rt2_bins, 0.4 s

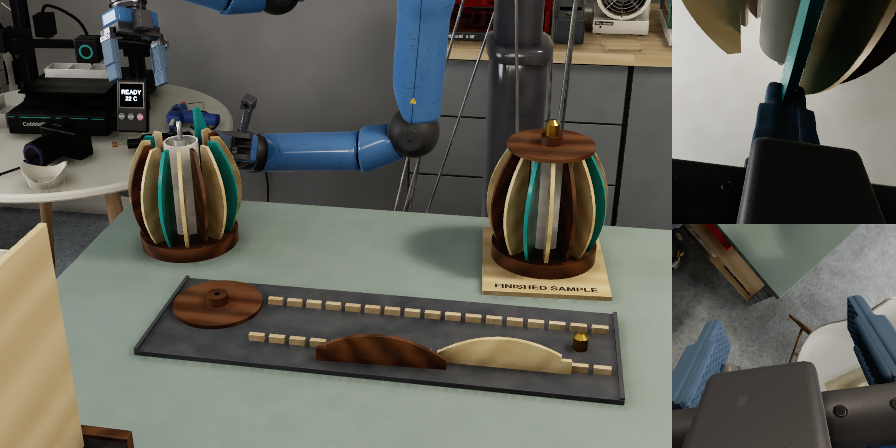R 599 199 1071, -17 50 -85, 61 73 31, 94. L 447 359 1007, 21 87 45, -97 23 0, 5. Base. Camera 117 1900 1593, 6 -90 -43, -100 -6 -2

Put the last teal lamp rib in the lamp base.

0 128 128 128 128 128 128 0 130 134 124 128 128 130 255 128 128 128
